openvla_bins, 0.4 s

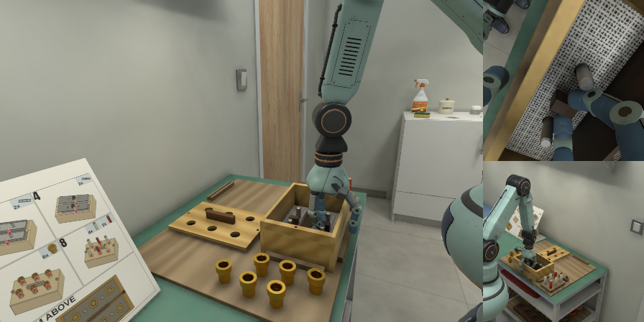R 204 148 643, 5 95 30, -87 -10 48, 44, tips 0 -62 147, 12 6 147, -12 7 148. Base. Camera 399, -5 -95 -30

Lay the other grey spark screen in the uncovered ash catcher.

128 128 128 128 128 128 98 128 128 128 146 133 134 110 132 134 128 128 128
